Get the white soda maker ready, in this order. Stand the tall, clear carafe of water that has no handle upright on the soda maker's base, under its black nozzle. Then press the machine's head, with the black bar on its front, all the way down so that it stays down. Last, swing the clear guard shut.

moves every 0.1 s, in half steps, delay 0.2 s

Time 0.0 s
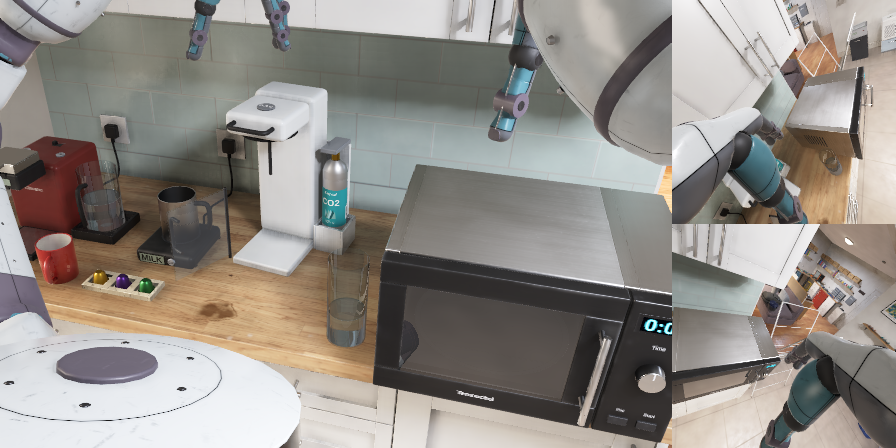C530 R555548395500600501586500550119t521486652i530630654m506630655e564553288 L463557487500600500414500449119t521514652i530370654m506370654e363581450

hold
L505508503502504500500
L510520506506510499500
L517536510511516495500
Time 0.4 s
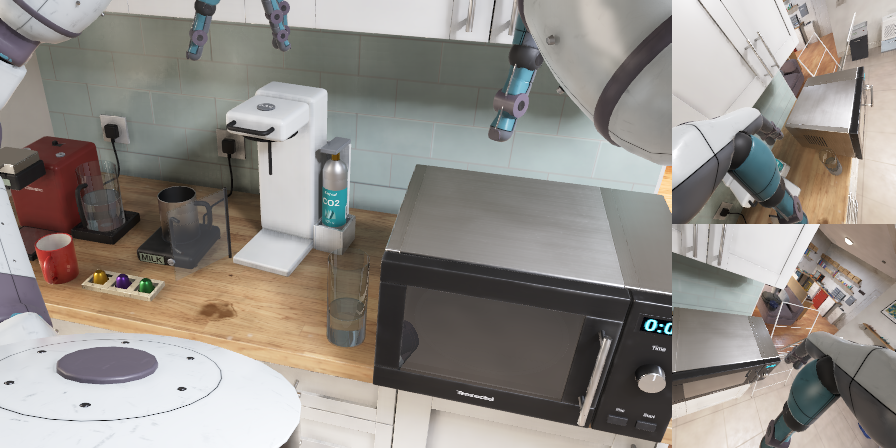C530 R555548395500600501586500550119t521486652i530630654m506630655e564553288 L464558487500600501413500450119t521514652i530370654m506370654e363582450

L522548515513520493500
L527556518515524492500
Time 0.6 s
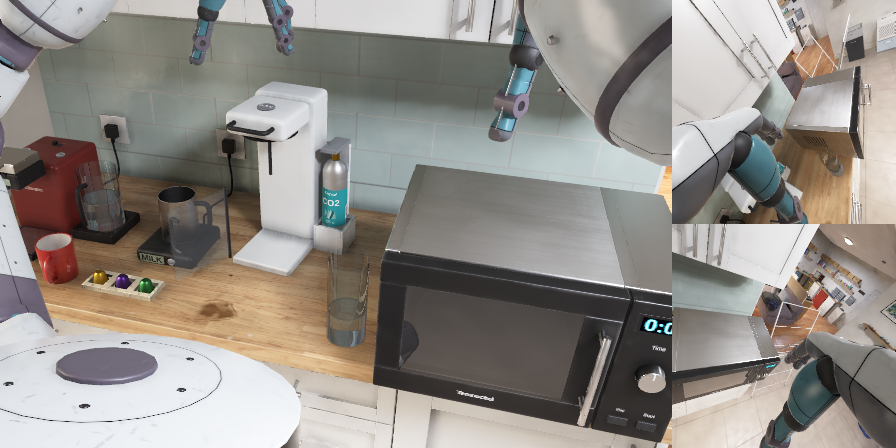C530 R555548395500600501586500550119t521486652i530630654m506630655e564553288 L465561488501600505411503455119t521514652i530370654m506370654e363586452

L531564517519528493500
L533568517521530493500
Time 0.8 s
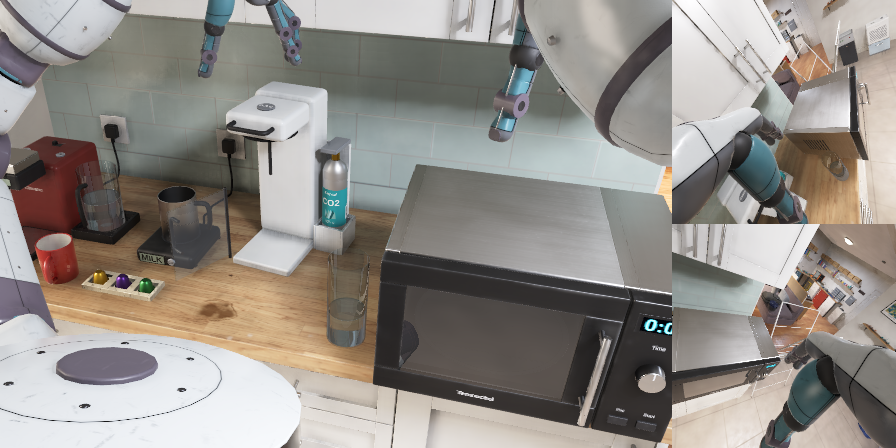C530 R555548395500600501586500550119t521486652i530630654m506630655e564553288 L468567490505599510407508463119t521514652i530370654m506370654e363593456

L533568519519532491500
L533566519519532491500
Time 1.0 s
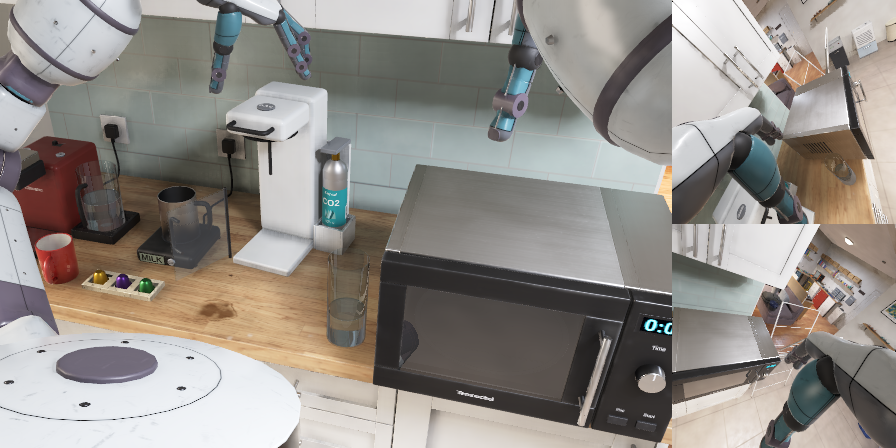C530 R555548395500600501586500550119t521486652i530630654m506630655e564553288 L472574492509598517404513475119t521514652i530370654m506370654e363602460

L531566519520530491500
L529566520520530491500
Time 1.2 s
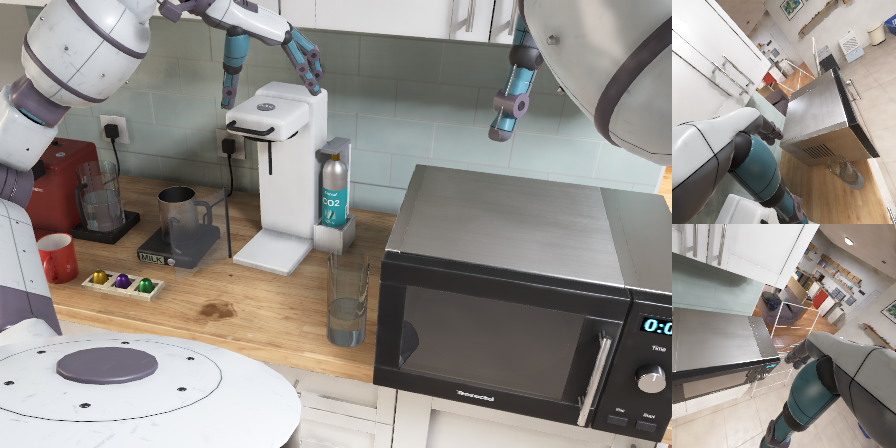C530 R555548395500600501586500550119t521486652i530630654m506630655e564553288 L476581494514596522402517488119t521514652i530370654m506370654e364611463

L529568518519532493500
L528570514519532493500
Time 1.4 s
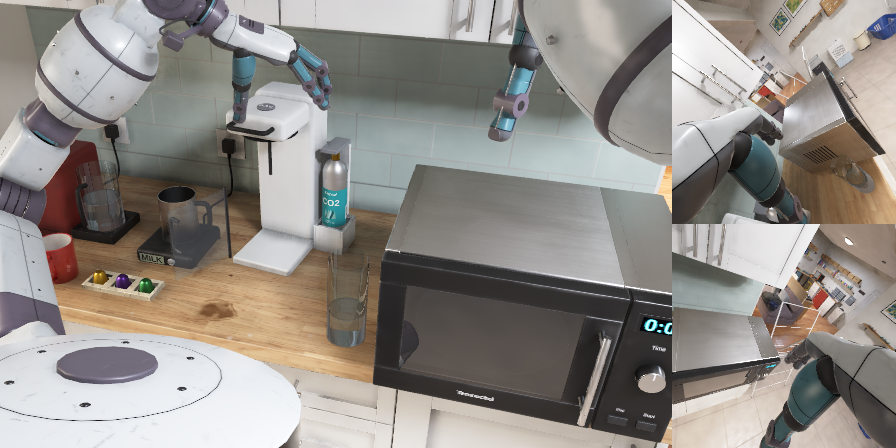C530 R555548395500600501586500550119t521486652i530630654m506630655e564553288 L479588497520594528402521500119t521514652i530370654m506370654e367622466

L526570512519530493500
L523570511519530491500
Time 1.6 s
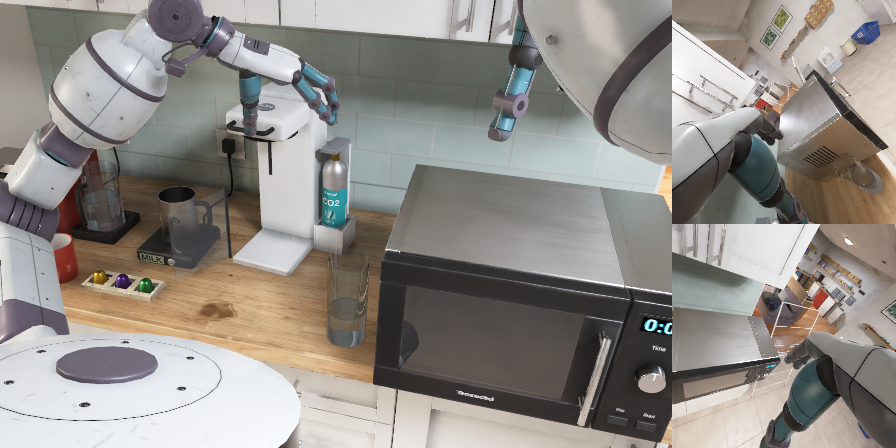C530 R555548395500600501586500550119t521486652i530630654m506630655e564553288 L483596498526591532404523513119t521514652i530370654m506370654e369632468

L520570507520532491500
L517572504521532493500
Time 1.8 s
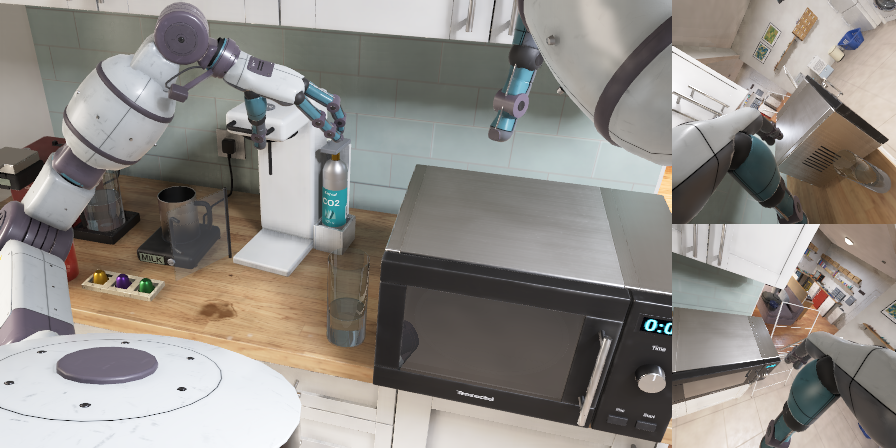C530 R555548395500600501586500550119t521486652i530630654m506630655e564553288 L485603499533588535407525526119t521514652i530370654m506370654e373644470

L515572501519530493500
L512574497519530493500
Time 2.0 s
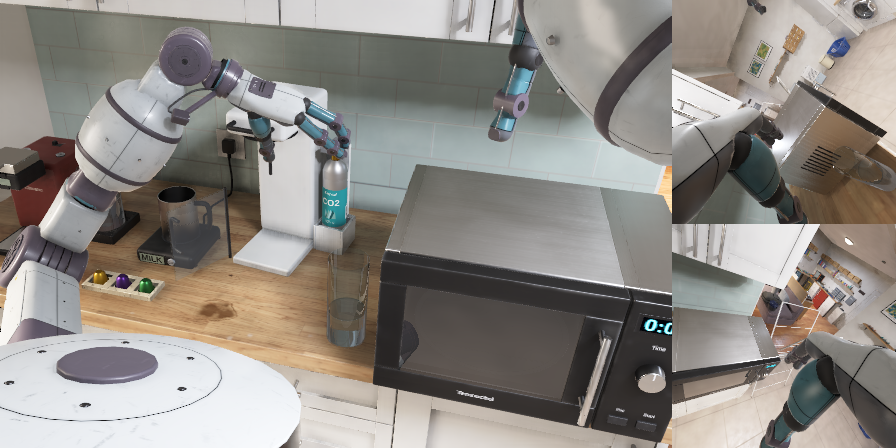C530 R555548395500600501586500550119t521486652i530630654m506630655e564553288 L488610500540583538411525539119t521514652i530370654m506370654e377656470

L509574494519530493500
L504572491519530493500
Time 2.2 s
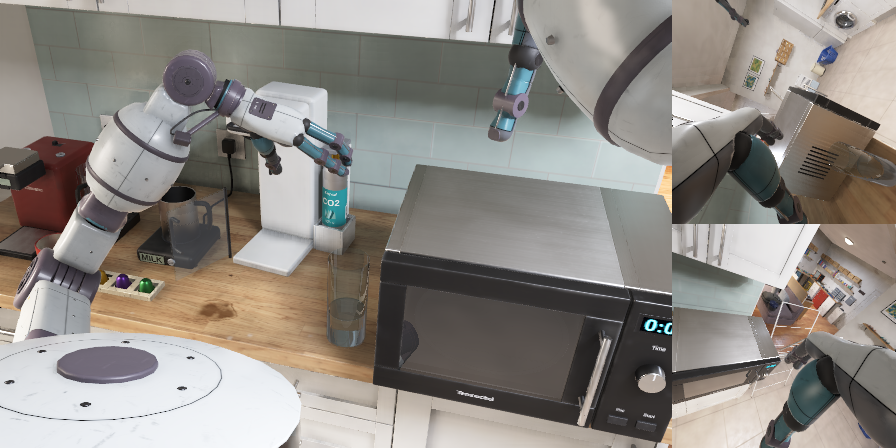C530 R555548395500600501586500550119t521486652i530630654m506630655e564553288 L489618500547579539417524551119t521514652i530370654m506370654e381667469

L502574489519532493500
L499574486519532493500
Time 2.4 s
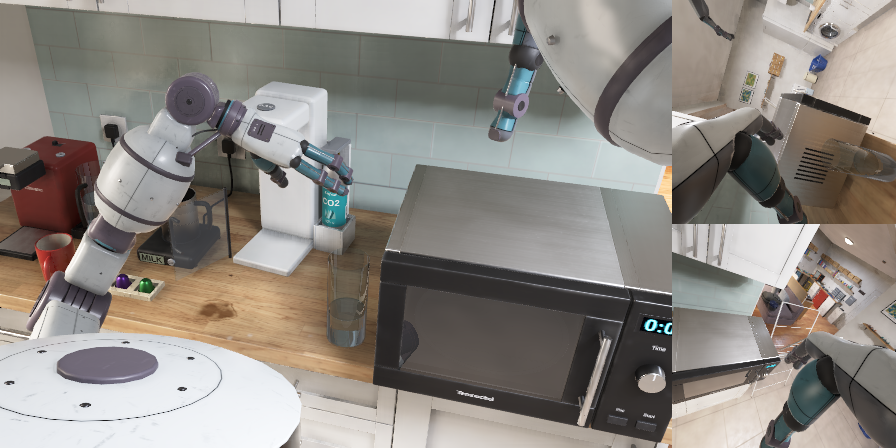C530 R555548395500600501586500550119t521486652i530630654m506630655e564553288 L490625499554575539424523561119t521514652i530370654m506370654e384677466

L496574483519530493500
L495574479519530495500
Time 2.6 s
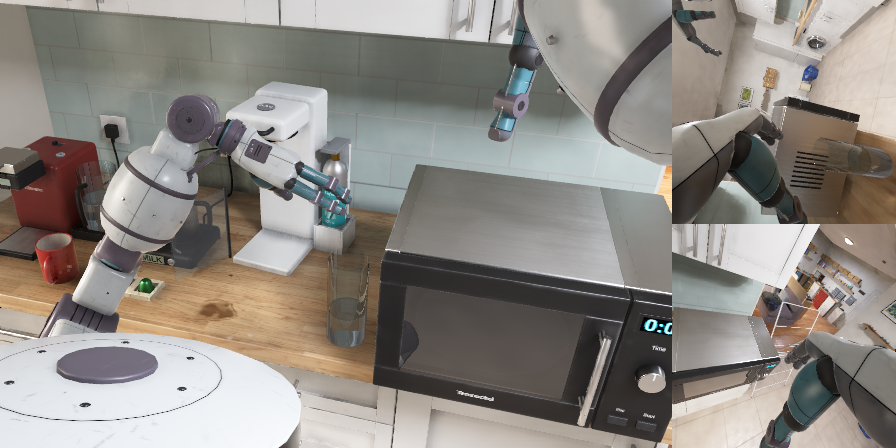C530 R555548395500600501586500550119t521486652i530630654m506630655e564553288 L490633498561570537433520572119t521514652i530370654m506370654e387687463

L492576475519530495500
L490574474519532493500
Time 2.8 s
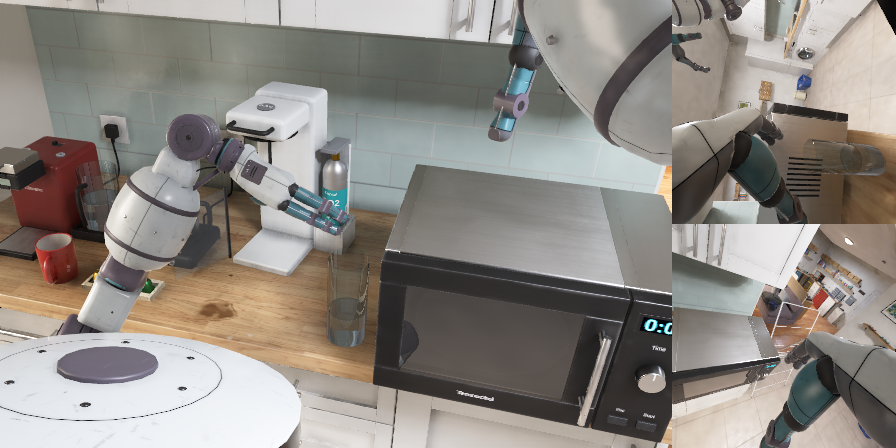C530 R555548395500600501586500550119t521486652i530630654m506630655e564553288 L490641495567565536442516580119t521514652i530370654m506370654e389695459

L488572474519532493500
L489566478517528496500
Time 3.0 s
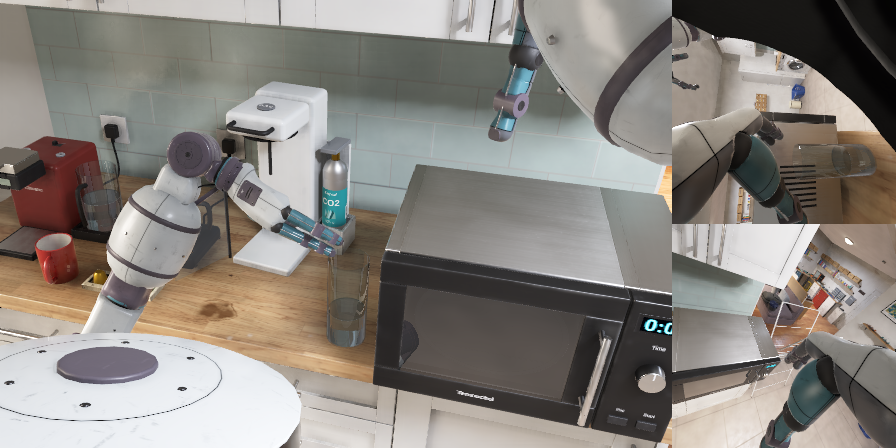C530 R555548395500600501586500550119t521486652i530630654m506630655e564553288 L489649492573560532452511587119t521514652i530370654m506370654e390702454

L491558480516524496500
L494548483512518497500
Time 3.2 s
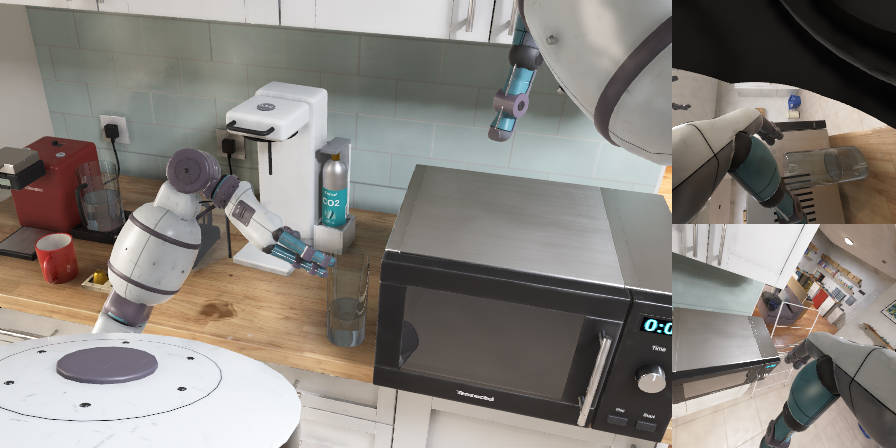C530 R555548395500600501586500550119t521486652i530630654m506630655e564553288 L488656489578556528462506592119t521514652i530370654m506370654e391708450

L495536487508514498500
L496522493504510501500
